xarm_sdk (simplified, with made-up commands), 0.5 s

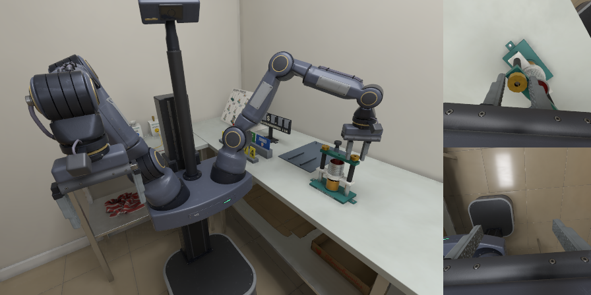R 364 -316 314, 0 0 -100, 0 -100 0, 110. L 424 478 193, 0 0 -100, -73 -69 0, 36. Base. Camera 764 -275 588, -79 44 -43, 51 86 -6
right.set_servo_cartesian([364.4, -315.5, 314.3, -180.0, 0.1, 0.0])
right.set_gripper_position(850)
left.set_servo_cartesian([423.7, 477.8, 192.8, 179.8, 0.0, -46.5])
left.set_gripper_position(279)
base.move(0.0, 0.0, 0.0)

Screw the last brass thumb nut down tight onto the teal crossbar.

right.set_servo_cartesian([364.4, -315.6, 314.3, -179.9, 0.1, -0.1])
left.set_servo_cartesian([423.9, 477.9, 193.4, 179.8, 0.1, 18.8])
